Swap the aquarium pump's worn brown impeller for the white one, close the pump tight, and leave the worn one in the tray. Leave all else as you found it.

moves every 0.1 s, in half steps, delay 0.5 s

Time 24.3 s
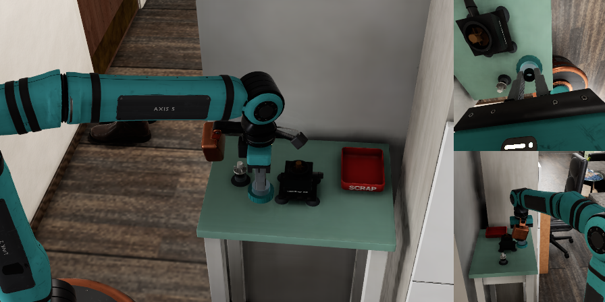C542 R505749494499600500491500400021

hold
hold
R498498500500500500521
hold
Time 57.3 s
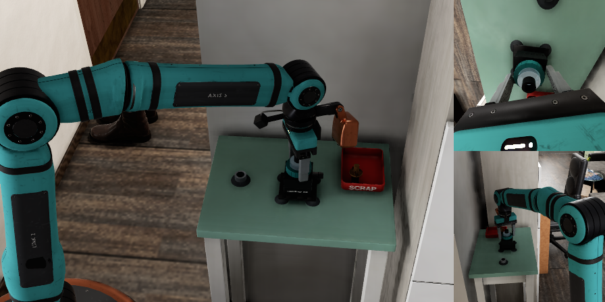C542 R527750512500600499461501592068

R498496500500384500500
R498496500500402500500
R498498500500438502500
hold
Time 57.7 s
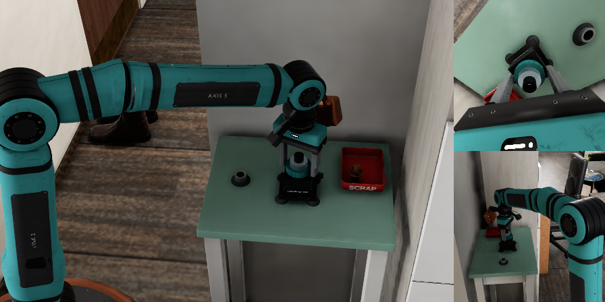C542 R527750511500600500406500534068

hold
R498496500500500500460
R498496500500500500460
R498496500500500500460
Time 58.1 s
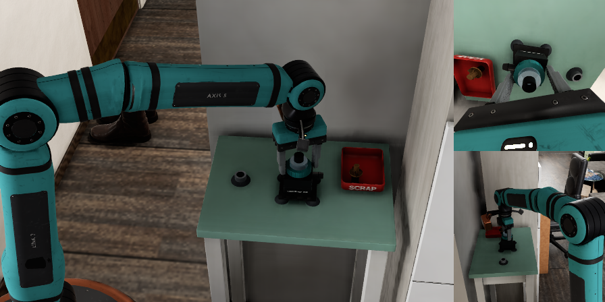C542 R527750511501600500406501465068

R498498500500500500490
R498498500500504500490
R498498500500522500490
R498498500500548500500
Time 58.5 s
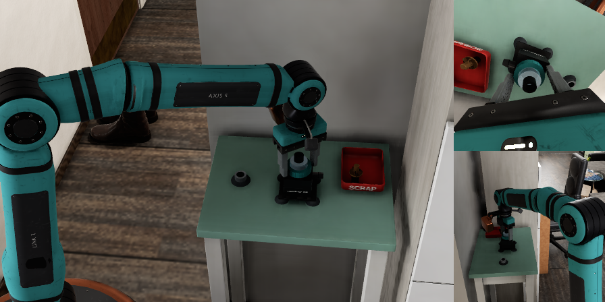C542 R527750512500600500409500459058

R498498500500582498500
R498498500500610498500
R498498500500624498500
R498498500500630498500
R498498500500630498500
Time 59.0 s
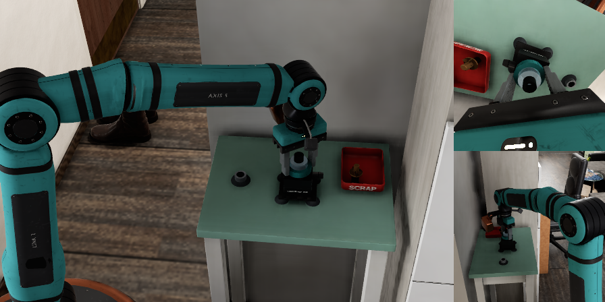C542 R527750512500600500406500466057

R498498500500630498500
R498498500500630498500
R498498500500630498500
R498498500498630500500
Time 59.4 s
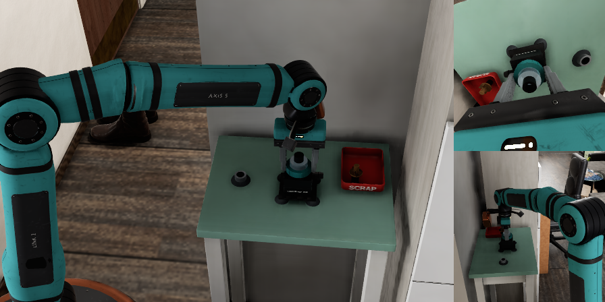C542 R527750512500600500405500532057

R498498500498630500500
R498498500498630500500
R498498500500630500500
R498498500500630500500
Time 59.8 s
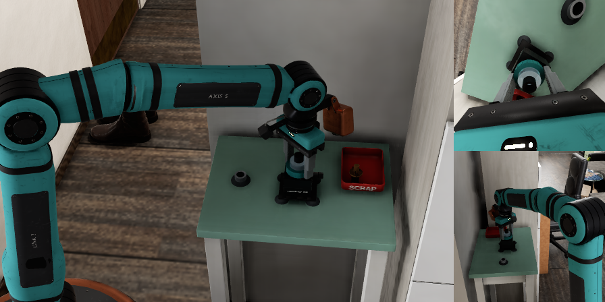C542 R527750512500600500459500591057

R498498500500630500500
R498498500500630500500
R498498500500630500500
R498498500500630500500
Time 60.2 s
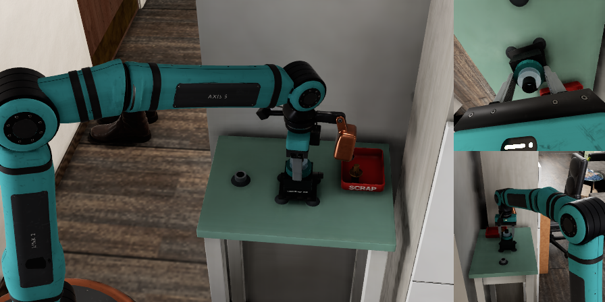C542 R527750511500600500539500592057

R498498500500626500500
R498498500500612500500
R498496500500592500500
R498496500500572500500
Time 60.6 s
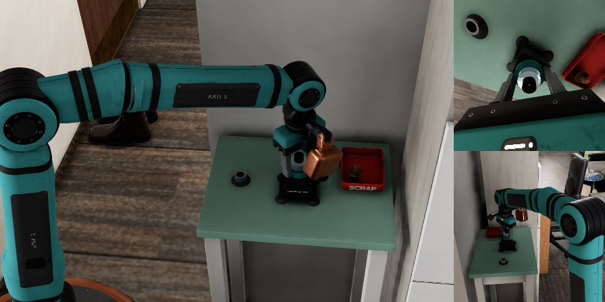C542 R527750511500600500594499534057

R498496500500560500500
R498498500500548500500
R498498500500538500500
R498498500500528500500
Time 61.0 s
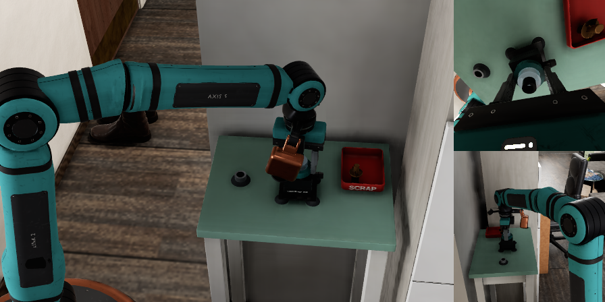C542 R527751511500600500592500461058

hold
hold
hold
R498498500500508500523
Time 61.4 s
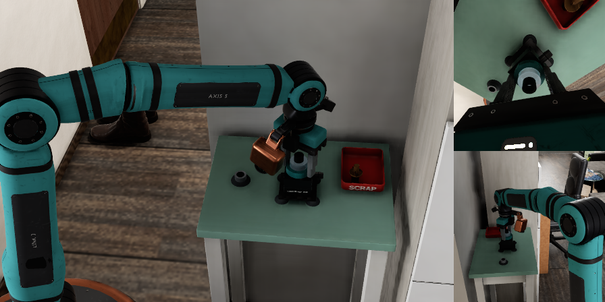C542 R527750512500600500575500434057

hold
hold
hold
hold
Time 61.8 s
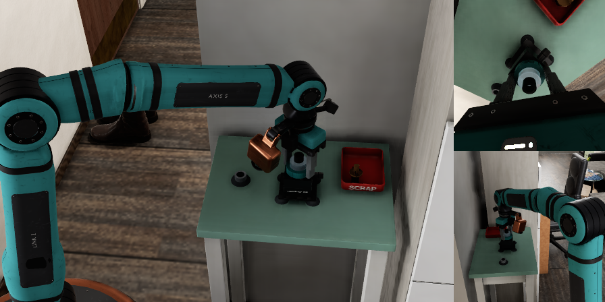C542 R527750512500600500570500429057

hold
R498488500
R498470500
R498440500
R498412500
R491392496
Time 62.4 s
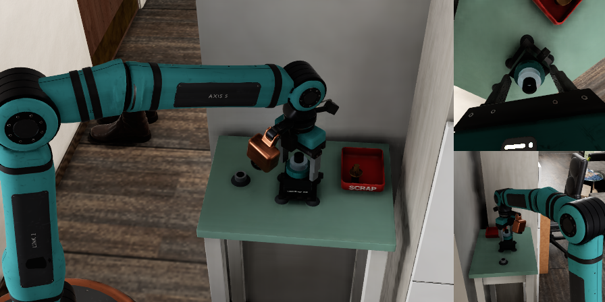C542 R527751512500600500568500427080

R475382491
R456386485
R437398477
R433422476
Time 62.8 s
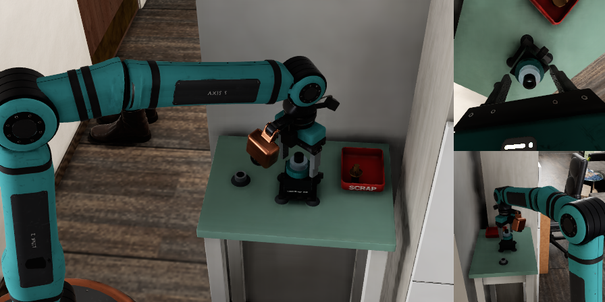C542 R527744512500600500568500427080

R445446481
R465470489
R483484495
hold
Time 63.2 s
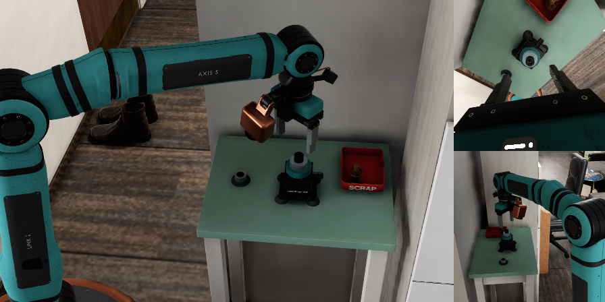C542 R522724510500600500568500426080

hold
hold
hold
hold
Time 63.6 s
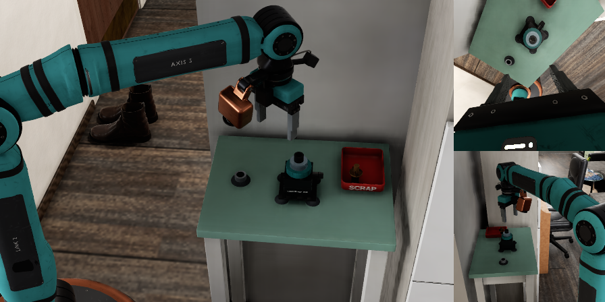C542 R513715507500600500568500426080

hold
hold
hold
hold
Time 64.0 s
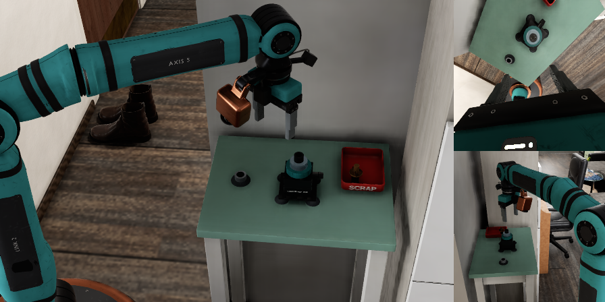C542 R513715507500600500568500427080

hold
hold
hold
hold
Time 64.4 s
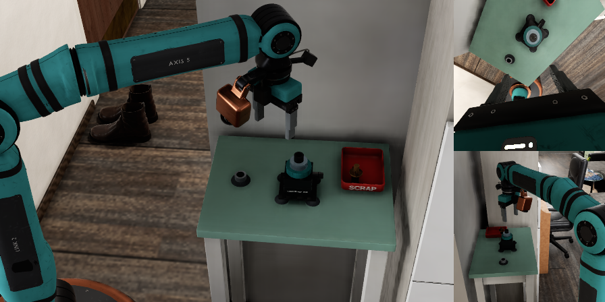C542 R513715507500600500568500427080

hold
hold
hold
hold
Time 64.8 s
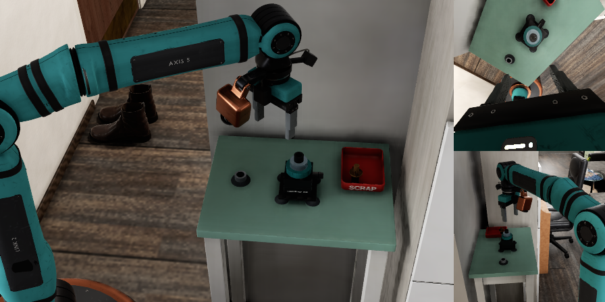C542 R513715507500600500568500427080

done
